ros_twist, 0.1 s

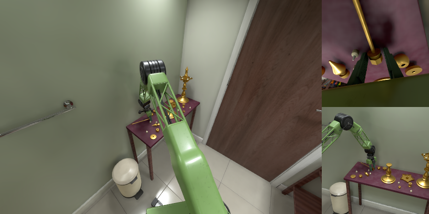R 930 154 704, 4 -20 -98, 97 23 -1, 41. Base. Head -9 35. Camera 27 182 1504, 81 -12 -58, -15 -99 0

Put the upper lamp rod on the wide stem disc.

twist: {linear: {x: -0.001, y: 0.000, z: 0.000}, angular: {x: -0.01, y: -0.08, z: 0.00}}
gripper: {position: 0.001}
cmd_vel: {linear: {x: 0.000, y: 0.000}, angular: {z: 0.00}}
head: {pan: 0.00, tilt: 0.00}
